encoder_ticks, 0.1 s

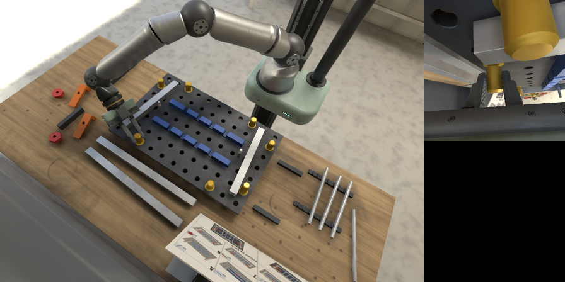R joints 46 60 8 61 37 85 53, 589 -290 68, 21 73 -65, -96 28 0, 22. Torso joints 520. Base. Camera 838 110 807, -45 -21 -87, -52 85 7
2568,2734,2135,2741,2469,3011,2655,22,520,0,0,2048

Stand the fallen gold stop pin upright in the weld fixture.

2568,2741,2135,2741,2469,3007,2651,0,520,0,0,2048
